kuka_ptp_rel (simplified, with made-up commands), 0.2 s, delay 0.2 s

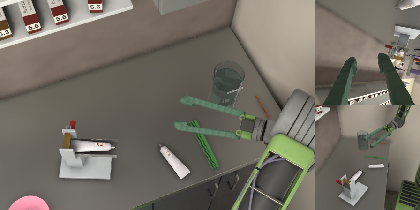R joints 133 57 104 75 80 -6, -33 -552 211, 82 -51 -25, 39 82 -41, 54. Torso joints 141. Camera 174 50 1388, -10 -48 -87, -98 18 1

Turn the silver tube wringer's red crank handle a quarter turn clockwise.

PTP_REL {A1 -4.02, A2 0.05, A3 -1.97, A4 -0.78, A5 -2.11, A6 -3.37}
GRIP(48.3)
